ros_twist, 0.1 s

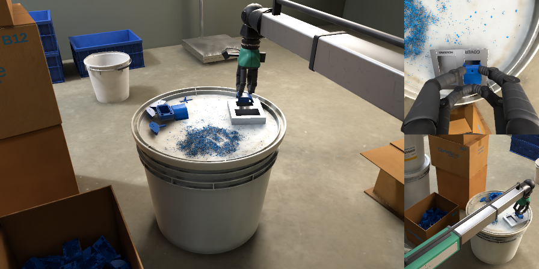R 1009 -51 481, -2 8 -100, 94 -35 -5, 20, tips 18 -16 146, 18 19 146, -18 5 142, -18 -5 142. Camera 86 497 966, 78 -33 -53, -39 -92 -1

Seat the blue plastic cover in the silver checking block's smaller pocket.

twist: {linear: {x: 0.000, y: -0.001, z: 0.000}, angular: {x: 0.00, y: 0.00, z: 0.00}}
gripper: {position: 0.005}
thumb: {thumb_x: 0.000, thumb_y: 0.000, thumb_z: 0.000}
index: {index_x: 0.000, index_y: 0.000, index_z: 0.000}
middle: {middle_x: 0.000, middle_y: 0.000, middle_z: 0.000}
ring: {ring_x: 0.000, ring_y: 0.000, ring_z: 0.000}
